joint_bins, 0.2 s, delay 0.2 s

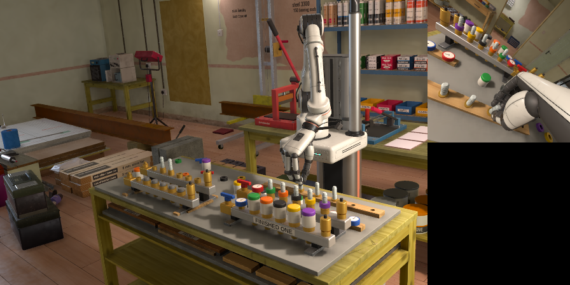R joints -39 9 134 -78 34 101, 487 232 83, 0 0 -100, 98 -18 0, 4, tips 21 53 176, 35 80 179, 8 76 177, -14 58 82, -31 58 75. Torso joints 535. Base. Camera 1916 1269 742, -66 -70 -27, -71 70 -8

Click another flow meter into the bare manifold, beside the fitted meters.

146 123 123 144 129 102 0 128 130 127 127 126 127 128 127 127 128 129 127 128 128 128 128 128 128 128
